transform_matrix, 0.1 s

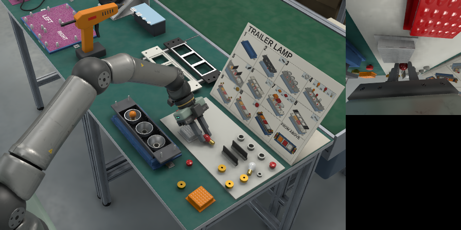R 701 66 28, 13 -66 -74, 98 19 0, 22. Base. Camera 38 -657 1089, 42 57 -70, 81 -58 1
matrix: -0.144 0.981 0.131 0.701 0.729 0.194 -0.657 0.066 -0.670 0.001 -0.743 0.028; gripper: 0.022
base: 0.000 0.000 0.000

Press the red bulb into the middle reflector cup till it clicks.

matrix: -0.125 0.982 0.139 0.696 0.756 0.185 -0.627 0.070 -0.642 0.027 -0.766 0.056; gripper: 0.000
